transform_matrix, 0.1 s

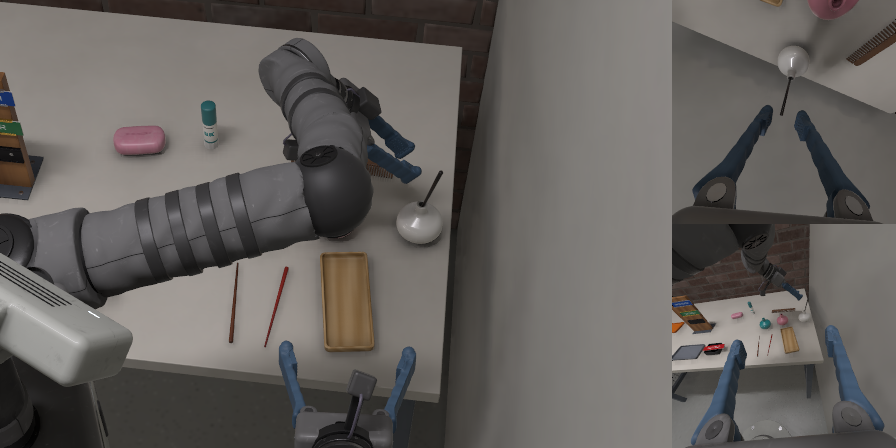R 385 75 334, 33 87 -35, 94 -35 1, 124. L 612 467 181, 65 -15 -75, 17 98 -4, 36. Camera 136 -556 1431, 21 59 -78, 95 -31 3
right matrix: 0.116 0.936 0.331 0.385 0.334 -0.351 0.875 0.075 0.935 0.009 -0.354 0.334; gripper: 0.124
left matrix: -0.743 0.172 0.647 0.612 0.101 0.984 -0.145 0.467 -0.662 -0.043 -0.749 0.181; gripper: 0.036

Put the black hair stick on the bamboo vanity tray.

right matrix: 0.116 0.937 0.331 0.385 0.334 -0.351 0.875 0.074 0.935 0.009 -0.354 0.334
left matrix: -0.718 0.257 0.647 0.624 0.217 0.966 -0.143 0.464 -0.662 0.038 -0.749 0.173
